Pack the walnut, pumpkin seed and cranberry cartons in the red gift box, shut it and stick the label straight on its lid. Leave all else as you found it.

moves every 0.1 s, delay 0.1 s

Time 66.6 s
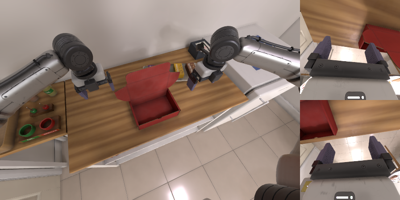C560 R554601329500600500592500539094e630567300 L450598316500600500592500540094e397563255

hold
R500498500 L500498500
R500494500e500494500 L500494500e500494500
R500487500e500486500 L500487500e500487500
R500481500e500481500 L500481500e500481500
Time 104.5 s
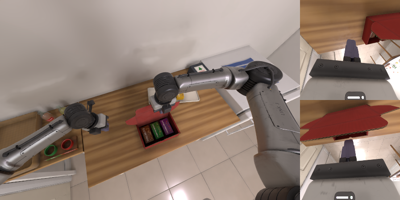C560 R512624310500600500592500538000e594582319 L447646293527596504595473517000e381594229

R480492525
R487508521
R498514503
R506513485
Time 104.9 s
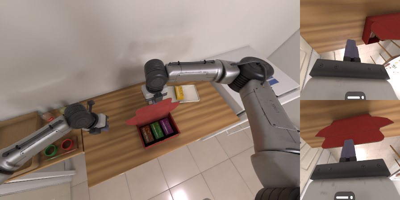C560 R504622319500600500593500538000e586579322 L447646293527596504595473517000e381594229

R510511477
R510512475
R510518475
R509525477
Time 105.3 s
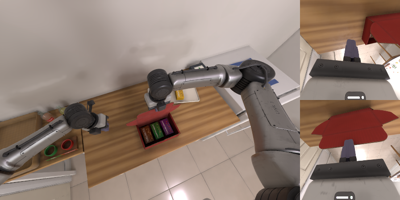C560 R508624310499600501593500538000e589582321 L447646293527596505595473517000e381594229

R508533481
R506538486
R503533493e502514496
R500529500
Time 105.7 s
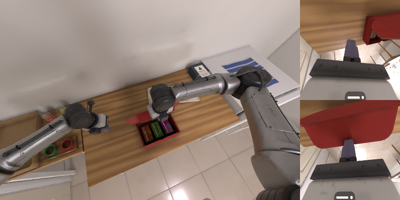C560 R511635303500600500592500538000e591587319 L447646293527596504595473517000e381594229

R498527505
R497523507
R498514506
hold
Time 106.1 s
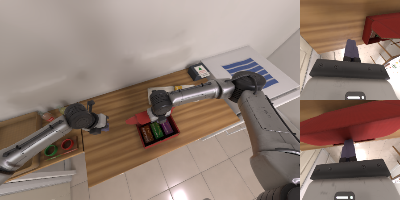C560 R510645305500600500592500538000e591592318 L447646293527596504595473517000e381594229

hold
hold
R506498486 L502500501
R511492473 L504501503
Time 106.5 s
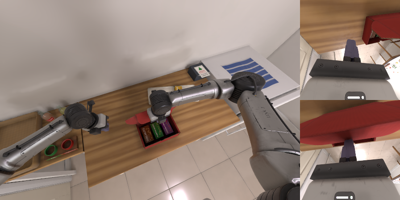C560 R510646304500600500592500538000e591593318 L447646293527596504595473517000e381594229

R512477470500499501500 L506502503
R511463478499499502500 L507502504
R512458501498498503500 L507501505
R514461523497496503500 L507501505
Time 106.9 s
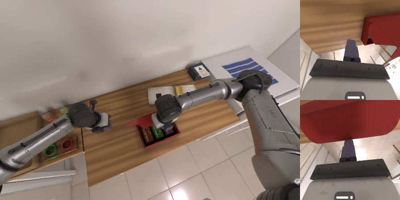C560 R515634294498600499592503539000e594590318 L449647295527596504595473517000e382595231

R519471538497496503500 L507501504
R525482543498497503500e537481487 L507501504
R531491543498498503500 L506501504
R534496541498498503500 L507501504
